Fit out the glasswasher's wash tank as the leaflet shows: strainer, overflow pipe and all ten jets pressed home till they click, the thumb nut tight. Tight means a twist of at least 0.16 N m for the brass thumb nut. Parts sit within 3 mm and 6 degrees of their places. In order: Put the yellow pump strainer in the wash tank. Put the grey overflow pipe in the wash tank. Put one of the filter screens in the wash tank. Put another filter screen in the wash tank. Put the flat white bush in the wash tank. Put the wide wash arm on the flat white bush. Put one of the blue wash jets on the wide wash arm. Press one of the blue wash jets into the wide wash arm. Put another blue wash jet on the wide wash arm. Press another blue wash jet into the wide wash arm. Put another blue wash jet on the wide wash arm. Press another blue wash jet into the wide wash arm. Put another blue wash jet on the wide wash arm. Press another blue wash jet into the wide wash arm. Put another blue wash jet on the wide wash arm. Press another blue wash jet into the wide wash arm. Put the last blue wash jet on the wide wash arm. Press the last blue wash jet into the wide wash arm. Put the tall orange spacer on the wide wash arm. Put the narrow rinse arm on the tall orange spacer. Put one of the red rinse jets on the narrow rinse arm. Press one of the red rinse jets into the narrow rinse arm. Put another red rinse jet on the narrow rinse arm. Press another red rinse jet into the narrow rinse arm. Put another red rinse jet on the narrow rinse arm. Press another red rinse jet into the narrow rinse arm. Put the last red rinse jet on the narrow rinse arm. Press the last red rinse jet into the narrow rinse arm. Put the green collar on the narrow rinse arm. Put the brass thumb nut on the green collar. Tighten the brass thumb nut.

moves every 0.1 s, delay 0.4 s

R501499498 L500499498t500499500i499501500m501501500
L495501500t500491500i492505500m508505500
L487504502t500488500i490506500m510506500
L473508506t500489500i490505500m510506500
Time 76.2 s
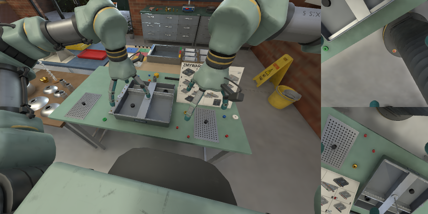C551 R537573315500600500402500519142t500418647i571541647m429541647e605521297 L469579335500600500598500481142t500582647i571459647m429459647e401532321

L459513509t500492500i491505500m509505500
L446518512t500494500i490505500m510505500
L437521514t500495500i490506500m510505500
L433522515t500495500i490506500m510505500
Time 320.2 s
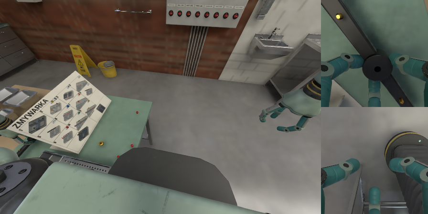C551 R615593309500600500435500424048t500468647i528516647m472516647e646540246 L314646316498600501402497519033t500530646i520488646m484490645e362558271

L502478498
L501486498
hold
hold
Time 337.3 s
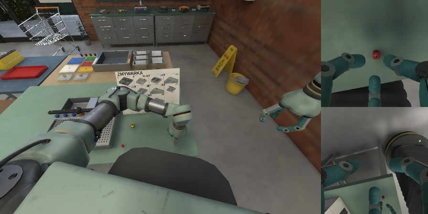C551 R614593309500600500435500424048t500468647i528516647m472516647e644540246 L524649315500600500594500534030t500523647i520488646m480489646e456586332

hold
hold
L497499500
L496499500
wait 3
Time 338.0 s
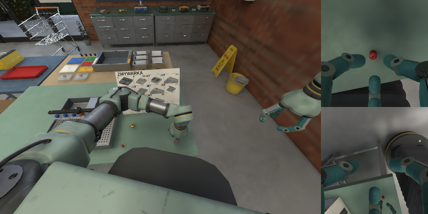C551 R614593309500600500435500424048t500468647i528516647m472516647e644540246 L525649315500600500594500534030t500523647i520488646m480489646e457587332

hold
L499503497
L499509495e503502499
L499517495e504504498
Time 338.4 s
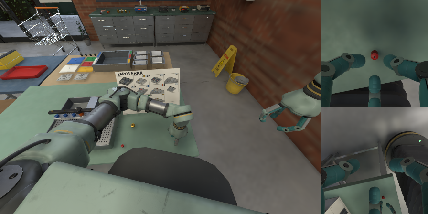C551 R614593309500600500435500424048t500468647i528516647m472516647e644540246 L524650315500600500594500534030t500523647i520488646m480489646e456587332

L499523496
L498524498
L498521498
L498516499
L499512499t500496500i497502500m503502500
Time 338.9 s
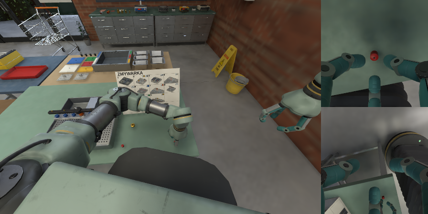C551 R614593309500600500434500424048t500468647i528516647m472516647e644540246 L524654314500600500594500534030t500523647i520488646m480489646e457588331

L499508499501500500500t500495500i496502500m504502500
L499505499t500495500i496502500m504502500
Lt500495500i496502500m504502500
Lt500495500i496502500m504502500
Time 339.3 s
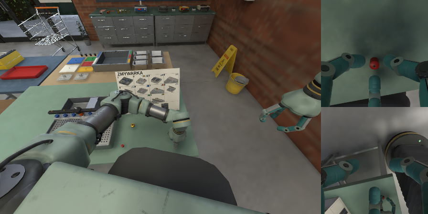C551 R614593309500600500434500424048t500468647i528516647m472516647e644540246 L524660314500600500594500534029t500522647i520489646m480489646e456591330

Lt500495500i496503500m504502500
Lt500495500i496503500m504502500
Lt500495500i496503500m504502500
Lt500499499i499501499m501501499
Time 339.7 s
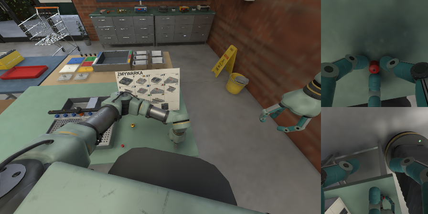C551 R614593309500600500435500424048t500468647i528516647m472516647e644540246 L524661314500600500594500534016t500515647i514491647m486492647e457592330

Lt500495497i493504496m507504496
Lt500491494i487507492m512507492
Lt500488494i485509491m515508491
hold
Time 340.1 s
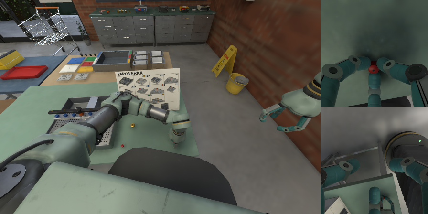C551 R614593309500600500435500424048t500468647i528516647m472516647e644540246 L524661314500600501594500534012t500512647i513492647m487493647e457592330

L498498499i486508492
L496491500
L491482502500501500500
L479474506
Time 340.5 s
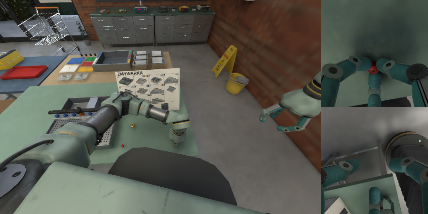C551 R614593309500600500435500424048t500468647i528516647m472516647e644540246 L524661314500600500594500534010t500511646i512493646m489493646e457592329

L464471511500503500500
L449470516500503500500
L439471520500504500500
L433472521500504500500
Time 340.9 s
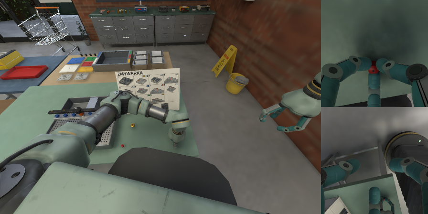C551 R614593309500600500435500424048t500468647i528516647m472516647e644540246 L522658314500600500594500533010t500511646i512493646m489493646e455589331

L432472522500505500500
L431473522500505500500
L431472522500505500500i485507492m513509493
L431472522500505500500
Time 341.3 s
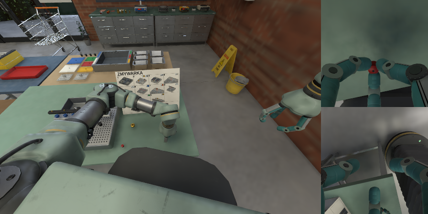C551 R614593309500600500435500424048t500468647i528516647m472516647e645540245 L504648321500600501596500529010t500511646i512493646m489493646e438581333

L431472522500505500500
L431473522500505501500
L431473522500505501500
L431473522500504501500
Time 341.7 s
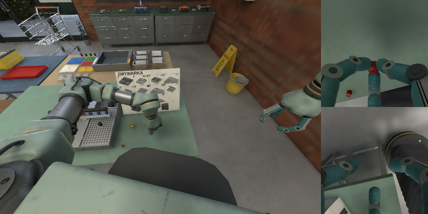C551 R615593309500600500435500424048t500468647i528516647m472516647e645540245 L486641327500600501597499525010t500511646i512493646m489494646e416572330

L431473521500504500500
L431472522500504500500
L431472522500505500500
L431472522500505500500t500490495i486508492m514508492
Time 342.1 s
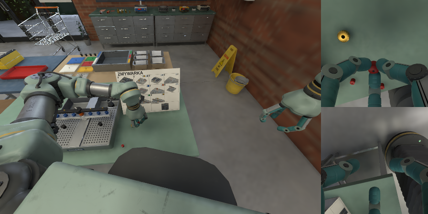C551 R615593309500600500435500424048t500468647i528516647m472516647e645540245 L465633334500600501598500520010t500511646i512493646m488494646e397562321

L432473522500505500500
L434474521500505500500
L437476520500504500500
L444479517500504501500
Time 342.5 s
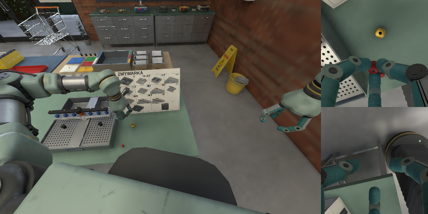C551 R615593309500600500435500424048t500468647i528516647m472516647e645540245 L445625341500600501599500515010t500511646i512493646m488494646e382555309

L452484515
L464488511500503501500
L474492508
L484495504
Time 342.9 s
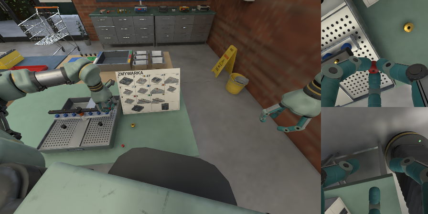C551 R615593309500600500435500424048t500468647i528516647m472516647e645540246 L426618347501600501599499511010t500511646i512493646m489494646e374552298

hold
L497498499
hold
hold
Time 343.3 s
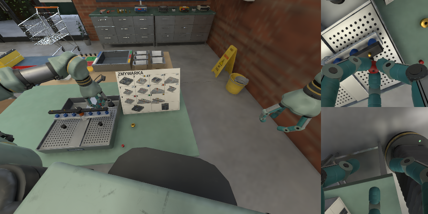C551 R615593309500600500435500424048t500468647i528516647m472516647e645540246 L416615350500600500600500508010t500511646i512493646m489494646e372551295

hold
hold
L501499499
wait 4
L501504500499500501500
